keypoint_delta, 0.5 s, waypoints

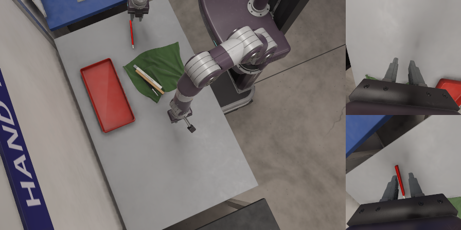R -195 1391 799, -22 98 -2, 97 22 10, 30. L 14 1379 296, 0 100 0, -92 0 -38, 30. Base. Camera 1462, -1 98 22, 100 1 0

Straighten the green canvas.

R476495423530511494520499507 L433510559512500492490499508 B500500500
